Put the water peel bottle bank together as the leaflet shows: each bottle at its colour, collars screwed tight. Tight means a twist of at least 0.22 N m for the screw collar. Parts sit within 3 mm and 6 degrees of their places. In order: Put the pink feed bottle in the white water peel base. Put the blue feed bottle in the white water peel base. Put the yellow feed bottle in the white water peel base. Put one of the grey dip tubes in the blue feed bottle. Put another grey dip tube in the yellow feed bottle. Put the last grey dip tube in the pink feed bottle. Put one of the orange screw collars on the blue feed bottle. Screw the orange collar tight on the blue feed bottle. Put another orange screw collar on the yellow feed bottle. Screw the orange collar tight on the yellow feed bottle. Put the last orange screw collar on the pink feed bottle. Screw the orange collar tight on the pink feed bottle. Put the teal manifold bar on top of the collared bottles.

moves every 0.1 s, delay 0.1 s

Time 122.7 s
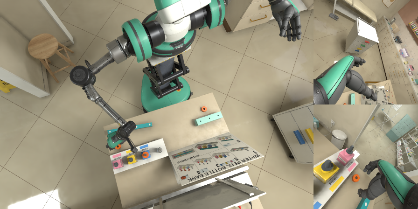C574 R443750262501600500409501459056t515511624i524582625m507582625r490541566l479540559e412689337 L630643360503535406412456481096t515512623i521394624m504394625r487393622l472396602e619652475

R487525494500509501500
R488534494
R493536497e504508498
R497530499e504507498
R500517500499500500500e502506500
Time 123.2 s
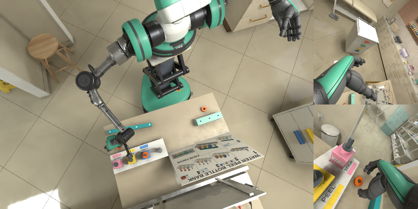C574 R438765259500600501405500469056t515511624i524582625m507582625r490541566l479540559e415697335 L630643360503535406412456481096t515512623i521394624m504394625r487393622l472396602e619652475

R500509501
hold
hold
hold
R498506499t500503500i500499500m500499500
R497512498t501508500i499496500m500497500r500500499l500500499
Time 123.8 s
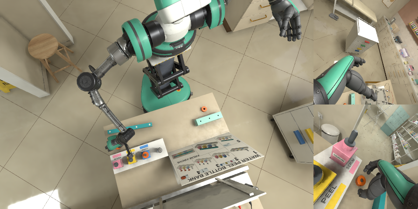C574 R438768259500600500405500469056t515511624i524582625m507582625r490541566l479540559e416699335 L630643360503535406412456481096t515512623i521394624m504394625r487393622l472396602e619652475

R497515499t500501500i500499500m500499500r500499500l500500501
R499513500t500508499i500496500m500496499r500500499l501500500
R500508500t500499500i500499500m500498500r500500501l501500501
R500503500
hold
